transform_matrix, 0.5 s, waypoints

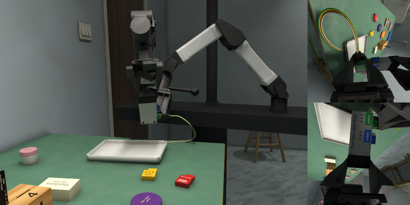R 492 -79 189, 32 22 -92, -48 88 5, 60. L 393 -63 109, 78 6 -63, 59 27 76, 32. Camera 1193 294 293, -88 -44 -16, -44 90 -3
right matrix: -0.819 -0.476 0.320 0.492 -0.423 0.878 0.222 -0.079 -0.387 0.047 -0.921 0.189; gripper: 0.060
left matrix: -0.217 0.592 0.776 0.393 0.960 0.273 0.061 -0.063 -0.175 0.758 -0.628 0.109; gripper: 0.032

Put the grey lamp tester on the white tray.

right matrix: -0.824 -0.467 0.321 0.492 -0.414 0.883 0.221 -0.079 -0.386 0.050 -0.921 0.189; gripper: 0.055
left matrix: -0.227 0.589 0.775 0.393 0.956 0.286 0.063 -0.063 -0.185 0.756 -0.628 0.109; gripper: 0.027
